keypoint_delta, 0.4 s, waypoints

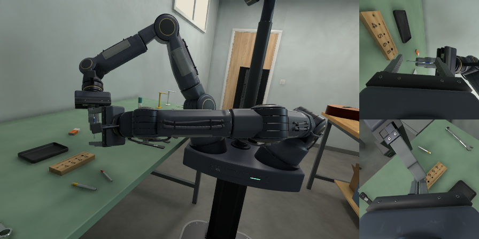R -256 220 611, 27 76 -59, -90 -1 -43, 3. L -249 217 591, -81 30 51, -14 -94 32, 88. Camera 331, 3 26 96, 99 -11 0

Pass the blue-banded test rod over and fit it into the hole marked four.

R498501501495499498503499502 L505499497500499500500500501
